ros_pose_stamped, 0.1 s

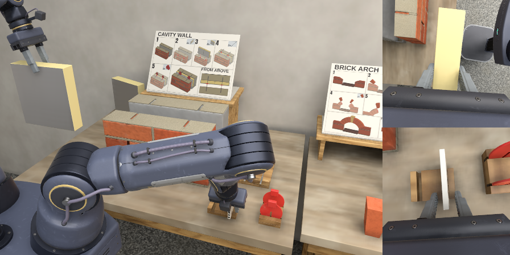R 492 -396 47, 49 4 -87, 7 -100 0, 34. L 435 262 474, 2 -32 -95, -100 -7 0, 45. Base. Camera -339 -636 766, 82 37 -44, 41 -91 -2
right_pose: {position: {x: 0.4919, y: -0.3955, z: 0.0469}, orientation: {x: -0.966, y: -0.034, z: -0.255, w: 0.011}}
right_gripper: {position: 0.0342}
left_pose: {position: {x: 0.4347, y: 0.2615, z: 0.4742}, orientation: {x: 0.723, y: -0.671, z: 0.120, w: 0.114}}
left_gripper: {position: 0.0454}
base: {forward: 0.0000, left: 0.0000, turn_left: 0.000}

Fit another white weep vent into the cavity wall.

right_pose: {position: {x: 0.4918, y: -0.3955, z: 0.0471}, orientation: {x: -0.965, y: -0.035, z: -0.259, w: 0.010}}
right_gripper: {position: 0.0002}
left_pose: {position: {x: 0.4347, y: 0.2616, z: 0.4745}, orientation: {x: 0.723, y: -0.671, z: 0.120, w: 0.113}}
left_gripper: {position: 0.0378}
